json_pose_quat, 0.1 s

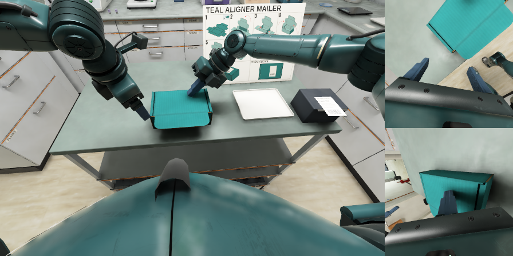R 546 -41 963, -1 64 -77, 17 -75 -63, 0. L 427 119 1037, 31 -6 -95, -80 -55 -23, 93. Base. Head -5 52. Camera 104 -7 1321, 61 -5 -79, -9 -100 0
{"right": {"position": [0.546, -0.041, 0.963], "rotation": [0.341, -0.936, -0.083, -0.026], "gripper": 0.000}, "left": {"position": [0.427, 0.119, 1.037], "rotation": [0.048, -0.866, 0.473, -0.154], "gripper": 0.093}, "base": [0.000, 0.000, 0.000], "head": [-0.089, 0.907]}

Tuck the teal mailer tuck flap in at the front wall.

{"right": {"position": [0.545, -0.042, 0.957], "rotation": [0.338, -0.937, -0.083, -0.025]}, "left": {"position": [0.434, 0.093, 1.033], "rotation": [0.044, -0.818, 0.568, -0.085], "gripper": 0.098}, "head": [-0.088, 0.906]}
